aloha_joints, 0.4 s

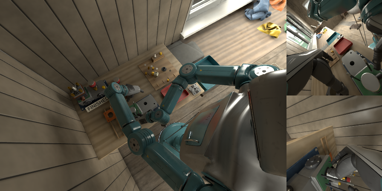R joints 61 2 -98 91 6 -67 28, 447 100 125, 57 -26 -78, 41 91 -1, 7, tips 15 31 125, 16 63 126, 6 44 74. L joints 68 -2 -50 38 80 -88 -85, 517 1 181, 0 0 -100, 41 91 0, 68, tips 15 10 124, 15 -103 124, 6 -44 74. Torso joints 405. Base. Camera 292 211 993, 21 -28 -94, -84 -55 -3
[1.183, -0.028, -0.870, 0.664, 1.393, -1.533, -1.489, 0.71, 0.015, 0.010, 0.124, 0.015, -0.103, 0.124, 0.006, -0.044, 0.074, 1.068, 0.040, -1.715, 1.584, 0.107, -1.175, 0.491, 0.08, 0.015, 0.031, 0.125, 0.016, 0.063, 0.126, 0.006, 0.044, 0.074, 0.405, 0.000, 0.000, 0.000]

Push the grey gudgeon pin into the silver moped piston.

[1.183, -0.028, -0.870, 0.664, 1.393, -1.533, -1.489, 0.71, 0.015, 0.010, 0.124, 0.015, -0.103, 0.124, 0.006, -0.043, 0.075, 1.069, 0.046, -1.724, 1.618, 0.114, -1.220, 0.479, 0.17, 0.015, 0.025, 0.125, 0.015, 0.070, 0.126, 0.007, 0.044, 0.073, 0.405, 0.000, 0.000, 0.000]
